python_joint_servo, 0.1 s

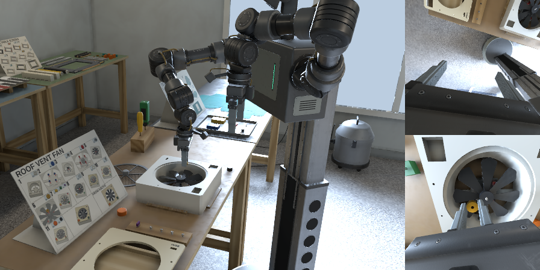R joints 83 15 -114 113 -68 -15 -146, 400 -122 123, -1 0 -100, 47 88 -1, 25. L joints 142 46 -121 130 -75 32 -49, 399 317 456, 0 0 -100, -61 -79 0, 110. Torso joints 929. Base. Camera 930 1347 878, -35 -86 -38, -93 37 3
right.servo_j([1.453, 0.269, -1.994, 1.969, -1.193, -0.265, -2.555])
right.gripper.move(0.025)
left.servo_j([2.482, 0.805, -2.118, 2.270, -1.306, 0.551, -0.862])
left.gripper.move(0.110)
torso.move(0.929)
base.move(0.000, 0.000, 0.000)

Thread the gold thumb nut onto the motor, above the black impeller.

right.servo_j([1.449, 0.212, -1.994, 1.850, -1.166, -0.234, -2.742])
right.gripper.move(0.000)
left.servo_j([2.482, 0.803, -2.116, 2.271, -1.305, 0.552, -0.859])
